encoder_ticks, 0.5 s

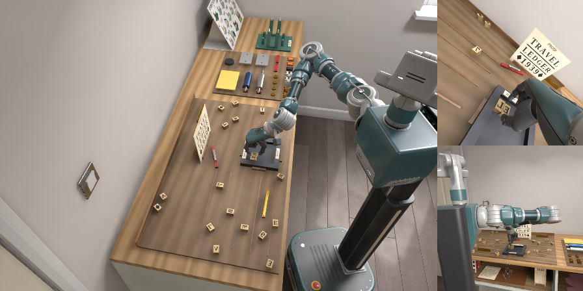R joints 69 82 -95 136 31 -69 88, 404 -270 921, -2 2 -100, 95 -32 -2, 20, tips 15 23 124, 15 71 126, 7 43 74, -10 40 66, -22 39 59. Torso joints 737. Base. Camera 669 630 2030, -8 -65 -75, -99 15 -2
2830,2982,966,3599,2401,1266,3053,20,15,23,124,15,71,126,7,43,74,-10,40,66,-22,39,59,737,0,0,2048

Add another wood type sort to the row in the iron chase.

2940,2765,1003,3446,2700,1269,2727,22,15,22,124,15,73,126,7,43,74,-10,40,65,-21,40,59,737,0,0,2048
